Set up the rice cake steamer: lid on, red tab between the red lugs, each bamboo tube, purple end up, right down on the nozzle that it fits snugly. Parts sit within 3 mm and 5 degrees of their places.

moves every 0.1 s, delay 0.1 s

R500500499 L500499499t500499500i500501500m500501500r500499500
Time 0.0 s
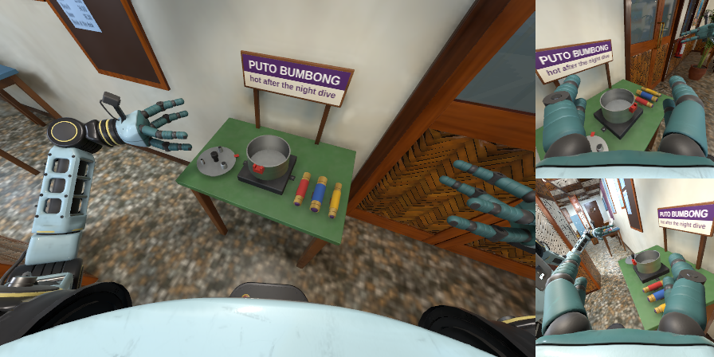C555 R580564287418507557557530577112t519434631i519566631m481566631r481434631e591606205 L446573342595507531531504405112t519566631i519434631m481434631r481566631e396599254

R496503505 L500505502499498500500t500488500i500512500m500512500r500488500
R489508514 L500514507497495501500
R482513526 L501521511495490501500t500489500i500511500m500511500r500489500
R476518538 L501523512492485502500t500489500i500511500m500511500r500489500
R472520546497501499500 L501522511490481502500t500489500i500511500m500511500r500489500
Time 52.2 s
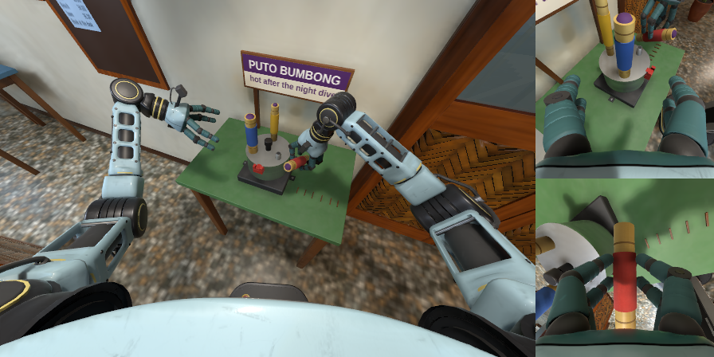C555 R528613350476596515559527424028t519478631i519522631m481523631r481477631e589582285 L457595363583555512514500401112t518566631i519434631m481434631r481566631e419594286

R490476506491512517500m500488497
R490477506491512517500
R490479506491512517500r500512497
R490481506490512517500m500488496
R491483505490512517500
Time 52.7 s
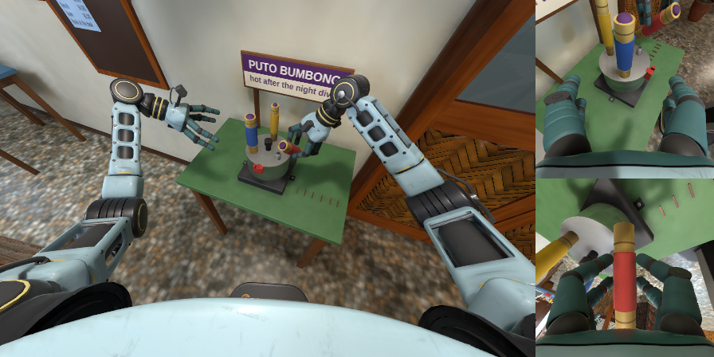C555 R523603353454588508536527411028t519478631i519522631m481523631r481477631e586581287 L457595363583555512514501401112t518566631i519434631m481434631r481566631e419594286

R490485505491512517500m500487496
R491487505491512517500
R491489505491513517500r500513496e492509498
R492491504491513517500
R492493503491512517500
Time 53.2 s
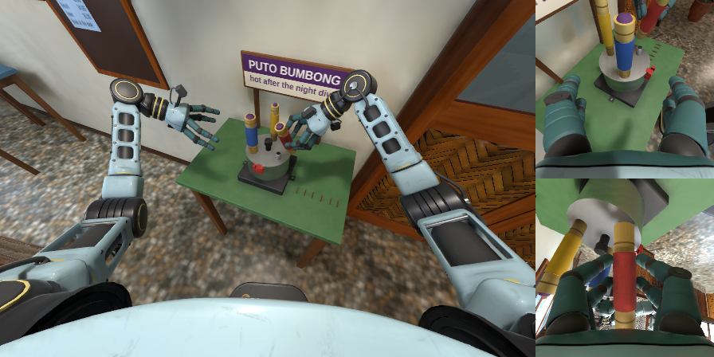C555 R518597355434575506512519403028t519478631i519522631m481523631r481477631e583584286 L457595363583555512514501401112t518566631i519434631m481434631r481566631e419594286

R493496503490512517500m500487496
R493498503490512517500
R494500502491512517500r500514496
R495502501492511515500
R496504501494509512500m500486496
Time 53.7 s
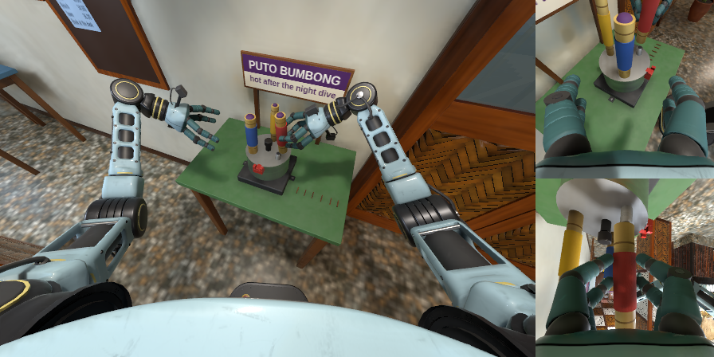C555 R514597357418557510491505401028t519478631i519522631m481523631r481477631e582591282 L457595363583555512514500401112t518566631i519434631m481434631r481566631e419594286

R496505500495506509500
R497504500r500514495
R499502499499502503500
R500500499500501501500r500515495
hold
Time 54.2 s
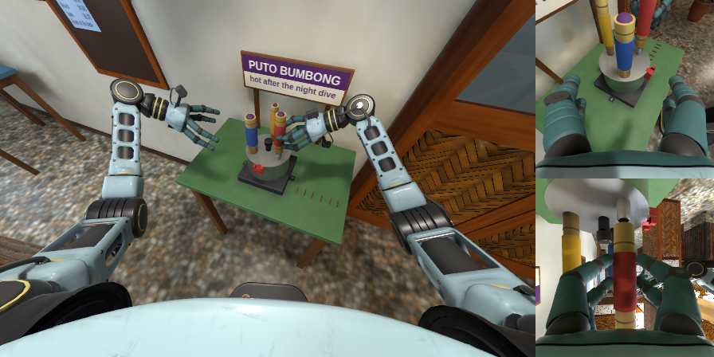C555 R513598358415550513485499401028t519478631i519522631m481523631r481477631e581594280 L457595363583555512514500401112t518566631i519434631m481434631r481566631e419594286

hold
R501502499m500485495
R501505498
R501507498
R501507498
R501506499r500515495
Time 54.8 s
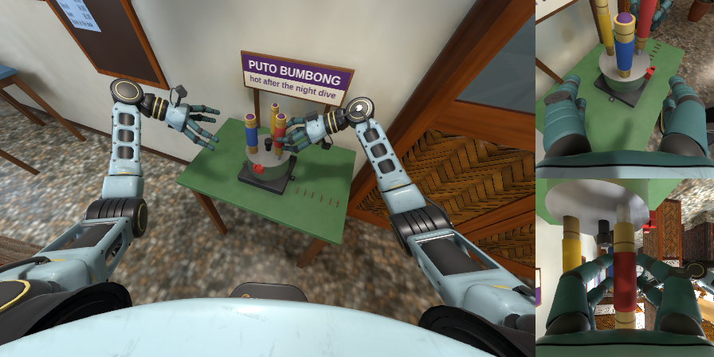C555 R513600357415551513485499401028t519478631i519522631m481523631r481477631e582594280 L457595363583555512514500401112t518566631i519434631m481434631r481566631e419594286

R501507499
R500508499r500516495
R500510499m500484495
R500511499
R500511499
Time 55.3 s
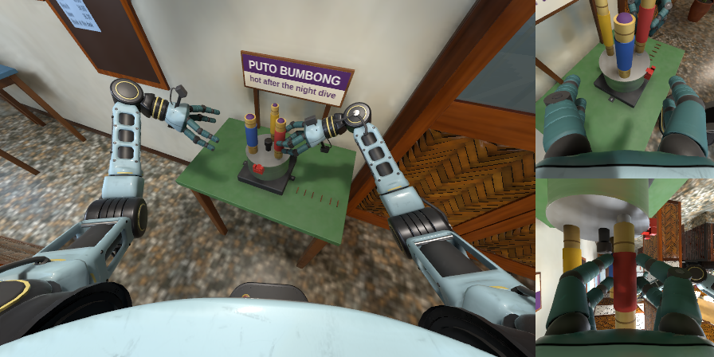C555 R513605358415550513485499401028t519478631i519522631m481523631r481477631e581595279 L457595363583555512514500401112t518566631i519434631m481434631r481566631e419594286

R500509498
R501506498
R501503499
R501501499
Rm500483494r500517495
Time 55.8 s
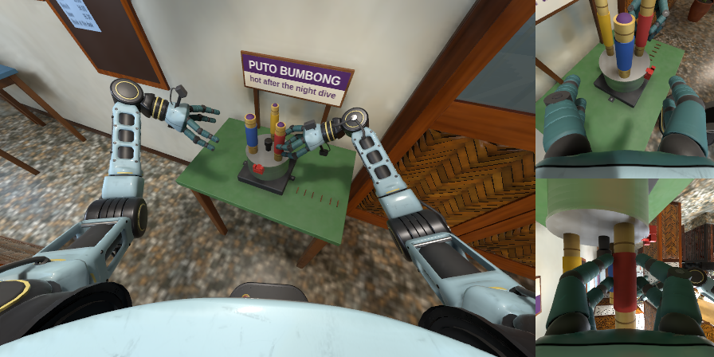C555 R513607358415550513485499401028t519478631i519522631m481523631r481477631e581596278 L457595363583555512514501401112t518566631i519434631m481434631r481566631e419594286

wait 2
Rt500490500i500510500m500494497r500506498
Rm500496497r500504498
Rm500498497r500502498
Rm500499498r500501498
Rm500500499r500499499
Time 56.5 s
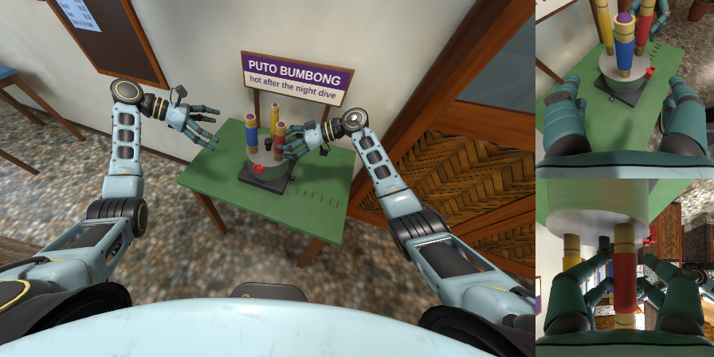C555 R513607358415550513485499401047t519468631i519531631m481524629r481476630e581596278 L457595363583555512514500401112t518566631i519434631m481434631r481566631e419594286

Rm500502500r500498500
Rm500503500r500497500
Rm500504501r500496500
Rm500506502r500494501
Rm500506502
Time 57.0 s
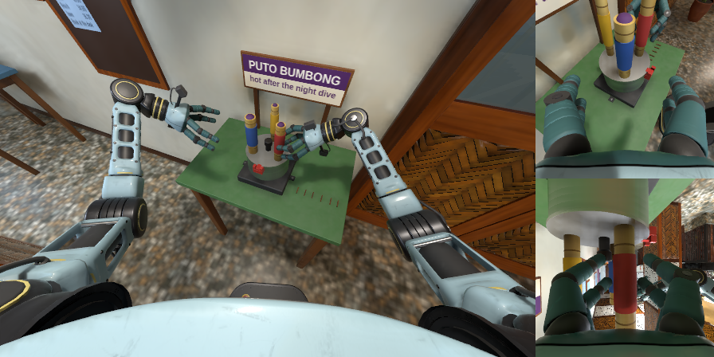C555 R513607358415551513485499401048t519468631i519532631m481528630r481472630e581596278 L457595363583555512514500401112t518566631i519434631m481434631r481566631e419594286

Rr500496501
hold
hold
hold
R505495497 L497498498
R514488494 L490496497
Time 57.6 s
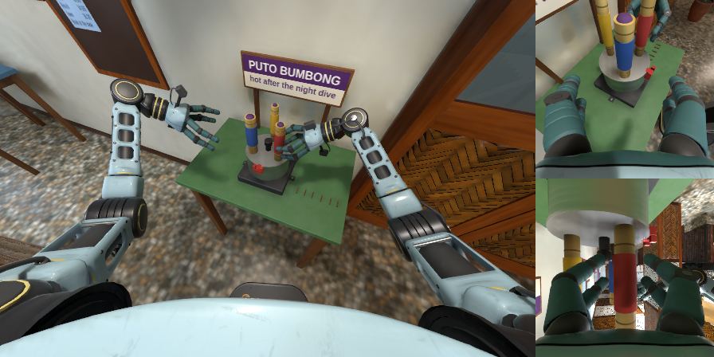C555 R514607357415551513485499401048t519468631i519532631m481532631r481468631e581596278 L456595363583555512514500401112t518566631i519434631m481434631r481566631e419594286

R526480487t500492500i500508500m500508500r500491500 L482493496e487493500
R537475478e524501487 L474491495e478489498
R542474469t500493500e528503480 L471490495e476487497
R541476462 L471490495e478487497
R534482461 L475492495e482488498
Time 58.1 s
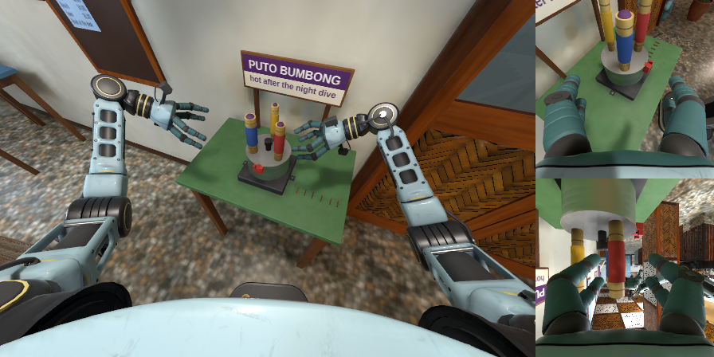C555 R529597348415551514484500401063t519460631i519539631m481539631r481460631e592597270 L446591361583555512514501401112t518566631i519434631m481434631r481566631e410590284

R525488467i500501500 L481494496e485490498
R516493477 L487496497e490492499
hold
R503499495
hold
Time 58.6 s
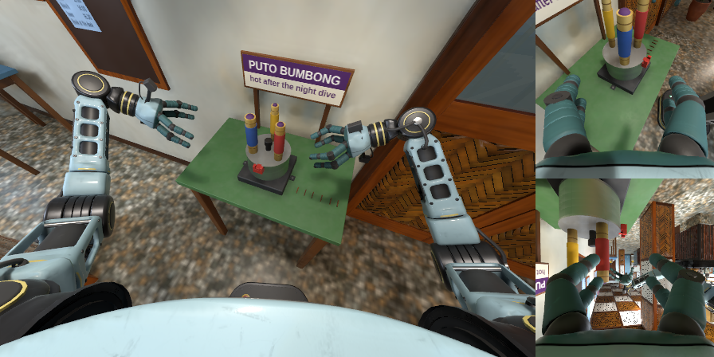C555 R536594339415551513484499401064t519460631i519540631m481540631r481460631e599598264 L440590361583555512514501401112t518566631i519434631m481434631r481566631e406587284

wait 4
L501499498
hold
hold
L501499499
hold
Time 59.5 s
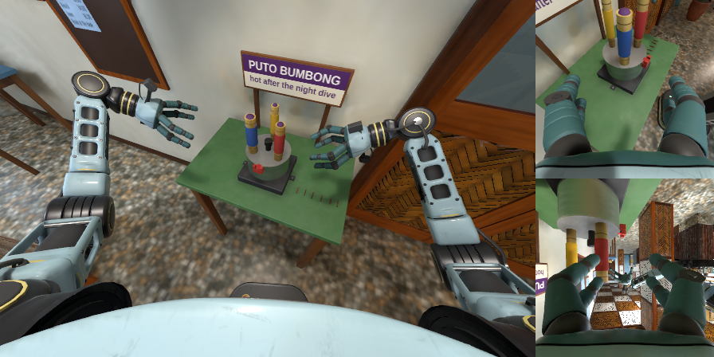C555 R536594339415551513485499401064t519460631i519540631m481540631r481460631e599598264 L440590360583555512514500401112t518566631i519434631m481434631r481566631e406587283

hold
hold
hold
hold
hold
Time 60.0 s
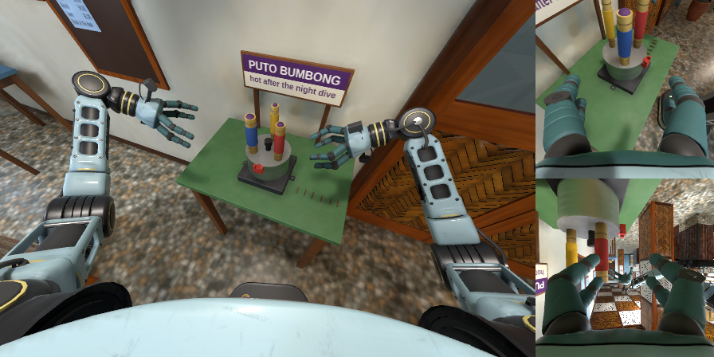C555 R536594339415551513485499401064t519460631i519540631m481540631r481460631e599598263 L440590361583555512514500401112t518566631i519434631m481434631r481566631e406587283

done
